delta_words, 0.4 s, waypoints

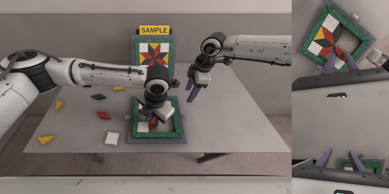R 220 441 356, 0 100 0, -13 0 -99, 69. L 29 458 209, 0 100 0, 71 0 -71, 40. Base. Head 0 53. Camera 496, 0 79 61, 100 0 0

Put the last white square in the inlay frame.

L left 13 up 15 away 9 cw 2 open 15 E500499
